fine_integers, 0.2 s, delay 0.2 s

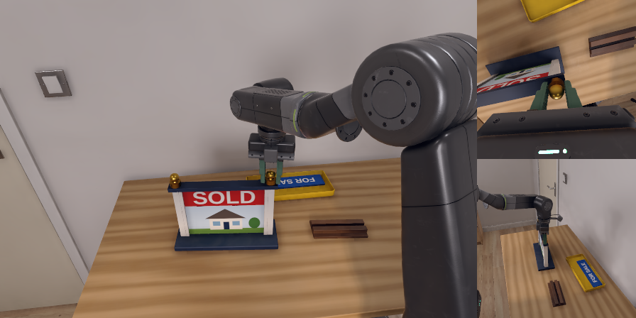R 575 202 219, 0 0 -100, -19 -98 0, 29. Camera -43 293 682, 84 -1 -54, -3 -100 -3
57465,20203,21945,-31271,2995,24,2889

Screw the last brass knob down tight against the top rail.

57457,20187,21835,-26839,16339,5,144
